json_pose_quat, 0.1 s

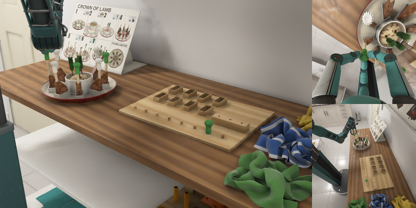R 355 405 1040, -3 2 -100, 11 -99 -2, 19, tips 0 -18 152, 16 9 152, -15 9 152. Base. Camera -402 -833 1415, 68 61 -40, 66 -75 -1
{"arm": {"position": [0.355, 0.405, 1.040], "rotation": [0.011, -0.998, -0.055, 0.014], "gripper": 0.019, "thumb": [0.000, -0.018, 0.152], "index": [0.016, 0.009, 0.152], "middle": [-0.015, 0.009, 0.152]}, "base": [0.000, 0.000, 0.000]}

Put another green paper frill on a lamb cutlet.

{"arm": {"position": [0.355, 0.405, 1.034], "gripper": 0.005, "thumb": [0.000, -0.011, 0.149], "index": [0.006, 0.003, 0.146], "middle": [-0.004, 0.002, 0.146]}}
